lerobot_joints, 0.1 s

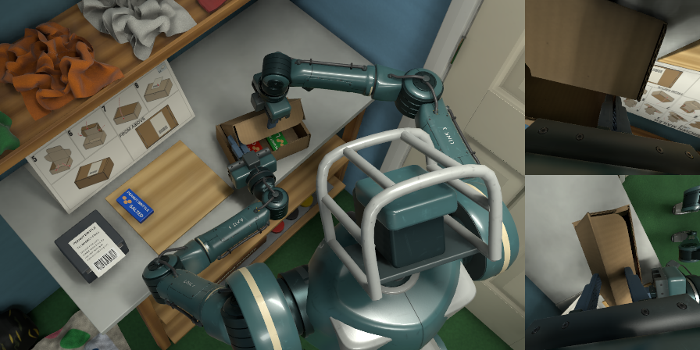R joints 90 12 -88 74 83 -87 -30, 545 -20 157, 14 1 -99, -99 -4 -14, 42. L joints 43 24 -81 103 -39 -82 93, 542 69 102, 99 10 -9, -10 99 -3, 2. Torso joints 340. Base. Camera -180 341 1360, 42 -21 -88, -39 -92 3
{"right_j1.pos": 89.9, "right_j2.pos": 12.4, "right_j3.pos": -88.2, "right_j4.pos": 74.2, "right_j5.pos": 82.6, "right_j6.pos": -87.5, "right_j7.pos": -30.3, "right_grip.pos": 38, "left_j1.pos": 43.1, "left_j2.pos": 24.0, "left_j3.pos": -81.2, "left_j4.pos": 103.1, "left_j5.pos": -38.8, "left_j6.pos": -81.8, "left_j7.pos": 92.6, "left_grip.pos": 2, "t1.pos": 340.0, "forward.pos": 0.0, "left.pos": 0.0, "turn_left.pos": 0.0}

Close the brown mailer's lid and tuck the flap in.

{"right_j1.pos": 89.5, "right_j2.pos": 13.2, "right_j3.pos": -89.3, "right_j4.pos": 76.9, "right_j5.pos": 79.2, "right_j6.pos": -85.1, "right_j7.pos": -28.1, "right_grip.pos": 31, "left_j1.pos": 43.0, "left_j2.pos": 24.0, "left_j3.pos": -81.3, "left_j4.pos": 103.3, "left_j5.pos": -39.5, "left_j6.pos": -81.6, "left_j7.pos": 93.1, "left_grip.pos": 0, "t1.pos": 340.0, "forward.pos": -0.2, "left.pos": 0.0, "turn_left.pos": 0.0}
